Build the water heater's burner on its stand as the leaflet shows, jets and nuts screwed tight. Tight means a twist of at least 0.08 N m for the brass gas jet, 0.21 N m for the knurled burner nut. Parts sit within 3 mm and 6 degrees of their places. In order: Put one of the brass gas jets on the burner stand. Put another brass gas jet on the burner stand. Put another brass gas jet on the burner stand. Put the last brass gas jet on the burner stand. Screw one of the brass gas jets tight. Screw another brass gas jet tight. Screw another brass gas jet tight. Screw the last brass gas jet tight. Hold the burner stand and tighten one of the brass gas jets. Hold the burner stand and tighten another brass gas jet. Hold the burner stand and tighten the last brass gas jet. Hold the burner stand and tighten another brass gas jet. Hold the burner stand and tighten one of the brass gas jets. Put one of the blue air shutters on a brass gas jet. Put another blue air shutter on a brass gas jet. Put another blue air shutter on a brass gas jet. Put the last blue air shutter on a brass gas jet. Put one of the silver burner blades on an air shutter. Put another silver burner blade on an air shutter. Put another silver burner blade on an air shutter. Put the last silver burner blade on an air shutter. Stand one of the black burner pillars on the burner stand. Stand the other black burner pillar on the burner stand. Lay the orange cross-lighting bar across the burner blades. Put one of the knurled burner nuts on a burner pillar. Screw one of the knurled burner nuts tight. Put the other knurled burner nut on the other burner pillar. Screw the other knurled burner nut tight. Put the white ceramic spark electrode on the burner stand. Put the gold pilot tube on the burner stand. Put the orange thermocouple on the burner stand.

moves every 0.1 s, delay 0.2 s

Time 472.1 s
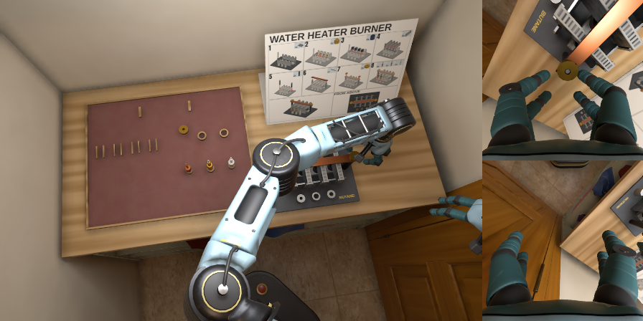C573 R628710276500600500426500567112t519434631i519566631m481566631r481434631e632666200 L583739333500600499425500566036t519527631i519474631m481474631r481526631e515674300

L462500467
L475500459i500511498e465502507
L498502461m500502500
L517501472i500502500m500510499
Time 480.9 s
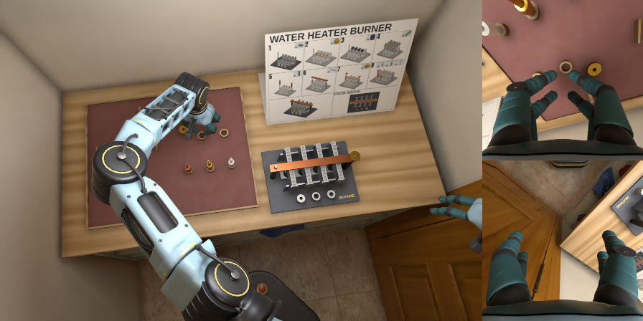C573 R628710276500600500426500567112t519434631i519566631m481566631r481434631e632666200 L467749354501600500403501525015t518516631i519484631m481484631r481516631e444658291

L475515505
hold
hold
hold
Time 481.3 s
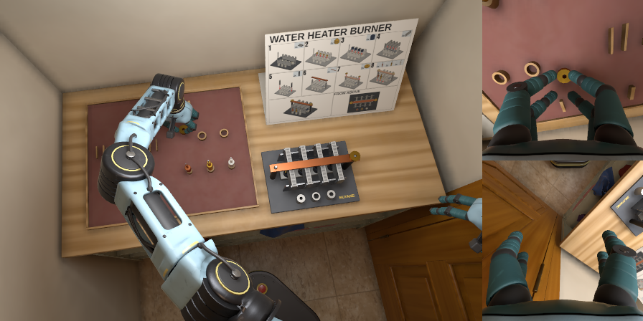C573 R628710276500600500426500567112t519434631i519566631m481566631r481434631e632666200 L453755358500600500401501513015t518516631i519484631m481484631r481516631e446662292

hold
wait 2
L501500499
hold
hold
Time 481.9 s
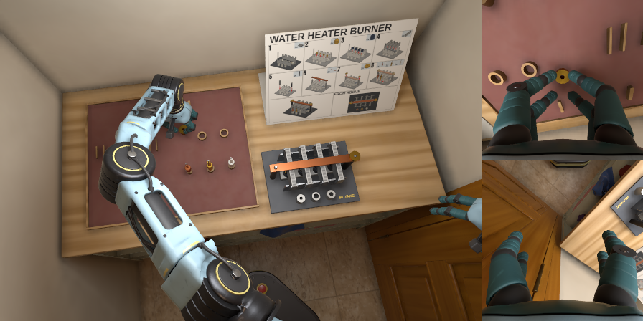C573 R628710276500600500426500567112t519434631i519566631m481566631r481434631e632666200 L453756358500600500401500513015t518516631i519484631m481484631r481516631e446662292

L501510498
L501520498
L501525498
L500523499e511512505
L499515499
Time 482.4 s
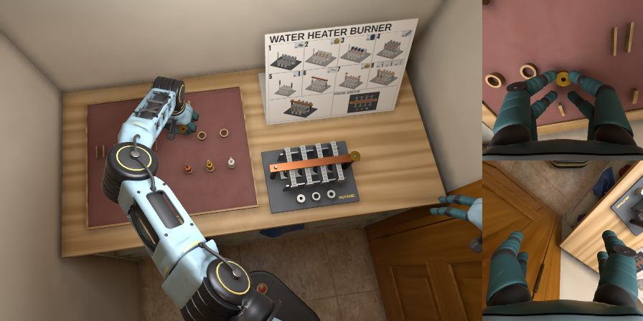C573 R628710276500600500426500567112t519434631i519566631m481566631r481434631e632666200 L454759357500600500401500513015t518516631i519484631m481484631r481516631e447663292

hold
hold
Lt500495500i500504500m500505500r500496500
hold
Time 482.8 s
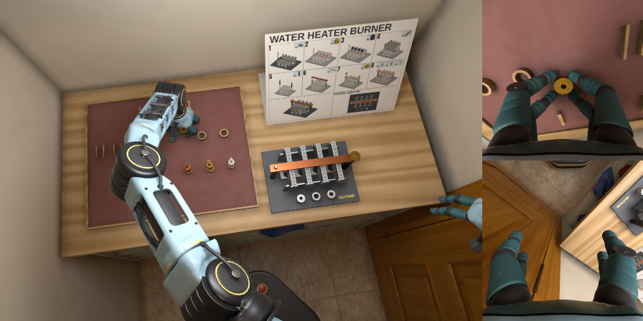C573 R628710276500600500426500567112t519434631i519566631m481566631r481434631e632666200 L454764357500600500401500513015t518516631i519484631m481484631r481516631e450667294

Lt500495500i500504500r500496500
Lt500499500i500501500m500501500r500499500
Lt500497498i500504498m500505498r500496498
Lt500496498i500505498m500506498r500495498
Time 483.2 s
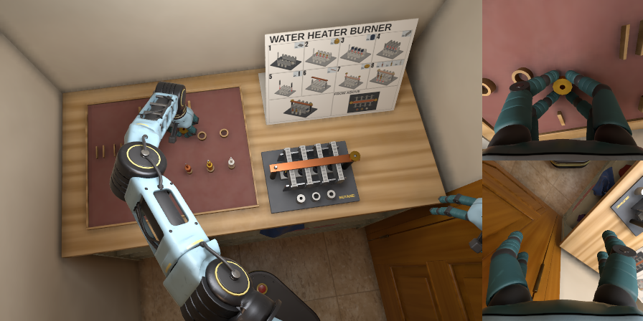C573 R628710276500600500426500567112t519434631i519566631m481566631r481434631e632666200 L454764357500600500401500513007t518511632i519487631m481488631r481513631e450667294

Lt500495498i500506498m500507497r500494498
Lt500497499i500504499m500505498r500496499
Li500503499r500497499
Lm500504499
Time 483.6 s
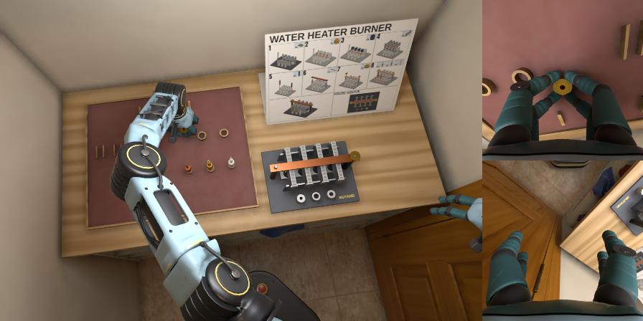C573 R628710276500600500426500567112t519434631i519566631m481566631r481434631e632666200 L454764357500600500401500513004t519510630i519489630m481489630r481511630e450667294

hold
hold
L502484498
L505467496
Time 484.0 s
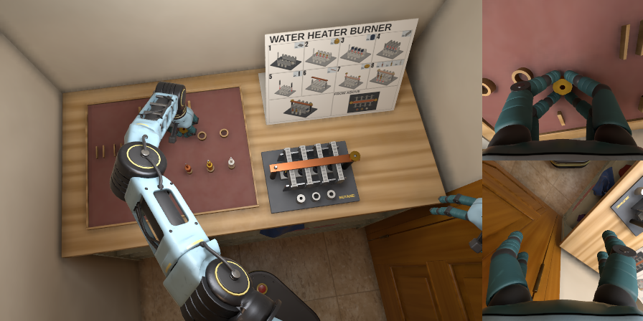C573 R628710276500600500426500567112t519434631i519566631m481566631r481434631e632666200 L454764357500600500401500513004t519510630i519489630m481489631r481511630e450667294

L516449490
L529443481
L546450472r500496499
L560462464499499499500t500497499i500504499m500505498
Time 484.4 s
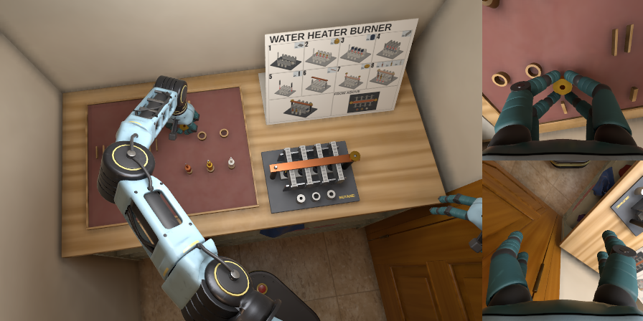C573 R628710276500600500426500567112t519434631i519566631m481566631r481434631e632666200 L456754356500600500401500513004t519510630i519489630m481489631r481511630e446661292

L569474460r500495498
L572479458499499499500
L573481457i500504498
L573481456
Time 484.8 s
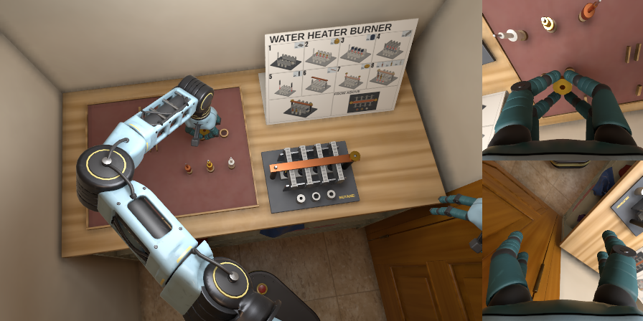C573 R628710276500600500426500567112t519434631i519566631m481566631r481434631e632666200 L478741344500600500401500512003t519509630i519490630m481490630r481510630e440652287

L573482456
L573482457
L570484459
L564487462
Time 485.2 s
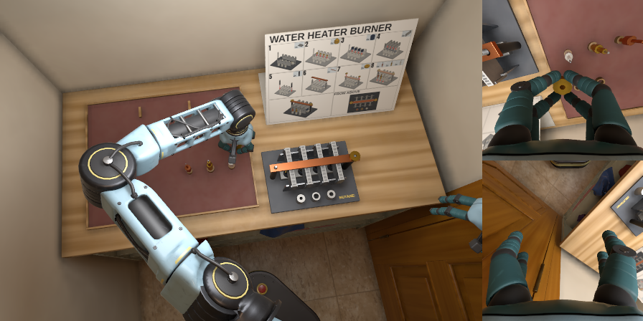C573 R628710276500600500426500567112t519434631i519566631m481566631r481434631e632666200 L502735331500600500401500512003t519509630i519490630m481490630r481510630e443654290

L552497468
L538506476e522514514
L523508485e515509509
hold
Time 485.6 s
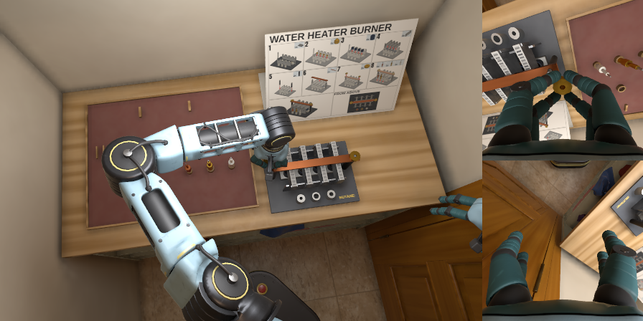C573 R628710276500600500426500567112t519434631i519566631m481566631r481434631e632666200 L519732321500600500401500512003t519509630i519490630m481490630r481510630e448660294

L503502497500499500500
hold
hold
hold
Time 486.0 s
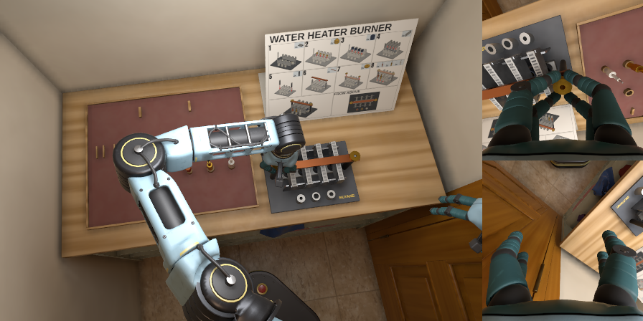C573 R628710276500600500426500567112t519434631i519566631m481566631r481434631e632666200 L523734319500600500401500512003t519509630i519490630m481490630r481510630e452662296

L499505499
L499510498
L499513498
L499513499
hold
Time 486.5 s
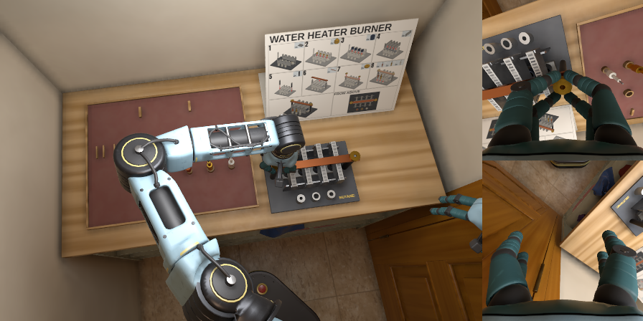C573 R628710276500600500426500567112t519434631i519566631m481566631r481434631e632666200 L523735319500600500401500511003t519509630i519490630m481490630r481510630e453663296

Lt499498500i500502500m500503499r500498500
hold
Lr500498499
Lt500498499i500503499r500497499
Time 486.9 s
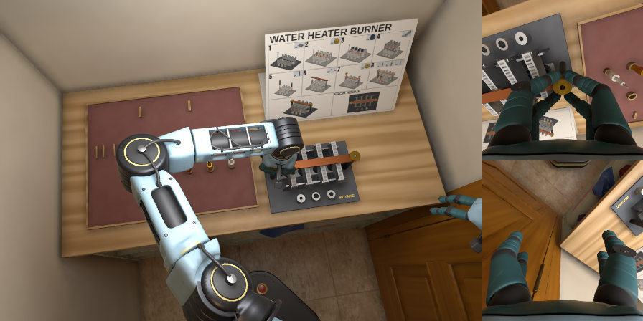C573 R628710276500600500426500567112t519434631i519566631m481566631r481434631e632666200 L523738319500600500401500511003t519509631i519490630m481490630r481510630e453663297

Lm500504498
L500501499500513500500t500497498i500504498m500505498r500496498
L500501499500535500500
L500501499500556500500
L500500499500568500500t499499500i500503499m500503499r500497499
L500500499500560500500i500502500m500501500r500499500
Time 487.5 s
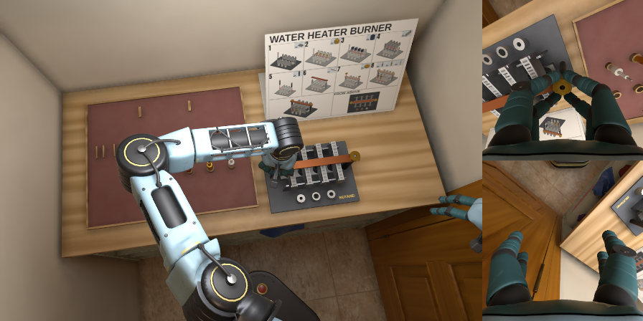C573 R628710276500600500426500567112t519434631i519566631m481566631r481434631e632666200 L523738319500600500405500531001t519508630i519490630m481491630r481509630e453663297

L500500499500540500500t500499500i500500501m500499500r500500501
Lt500502500i500498500m500498500r500502500
Lt500504500i500496500m500495500r500504500
Lt500513500i500489500m500488500r500511500
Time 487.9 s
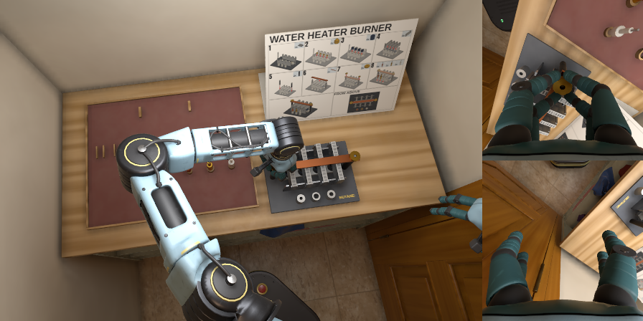C573 R628710276500600500426500567112t519434631i519566631m481566631r481434631e632666200 L523738319500600499441500581003t519509630i519489631m481490630r481511631e453663297

Lt499519500i500482500m500482500r500518500
Lt499514500i500488500m500487500r500512500
Lt500506500i500494500m500494500r500506500
Lt500500501m500499501
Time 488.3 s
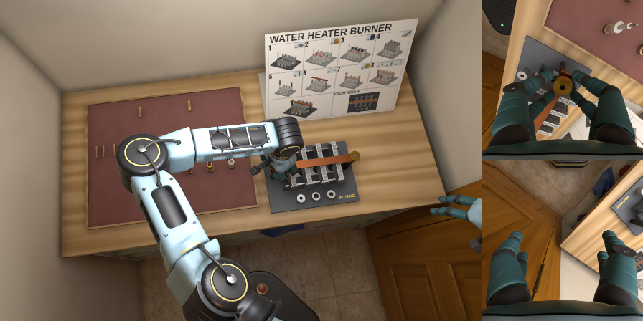C573 R628710276500600500426500567112t519434631i519566631m481566631r481434631e632666200 L523738319500600500442500582031t519524630i519477631m481477630r481523631e453663297

hold
L499502499500493500500
L499504499500481500500
L498505506500477500500
L497504520500482500500
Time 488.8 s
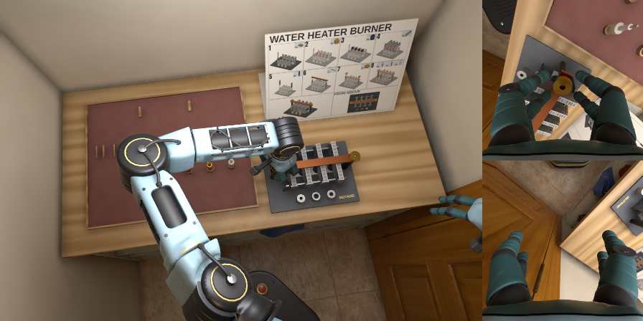C573 R628710276500600500426500567112t519434631i519566631m481566631r481434631e632666200 L523738319500600499439500580036t519526631i519474631m481474631r481526631e453663297

L490502518
L479501500
L475500479i500505500
L482501463501500500500i500509500
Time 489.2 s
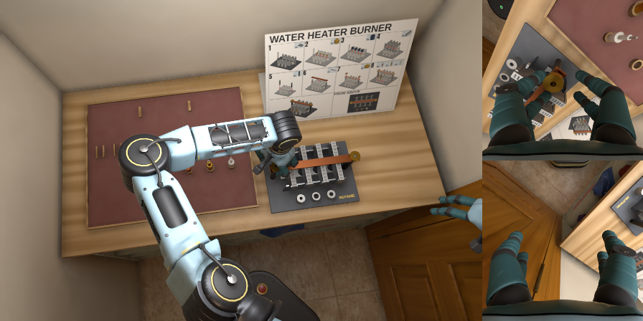C573 R628710276500600500426500567112t519434631i519566631m481566631r481434631e632666200 L522739323500600499426501567043t519526631i519467632m481474631r481526631e454664297

L497502460i500506499m500504499
L516501471i500502500m500510499
L533500492m500505499
L542501516i500499500
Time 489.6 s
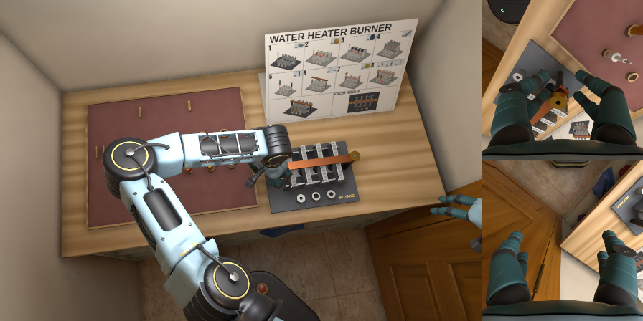C573 R628710276500600500426500567112t519434631i519566631m481566631r481434631e632666200 L518739314500600500425500566035t519526631i519475631m481472631r481526631e448660293

L536501531m500500499r500496500e533516516
L522501539m500499500r500489499
L501498536
L482499527t499496499i500502500m500504500r500499500
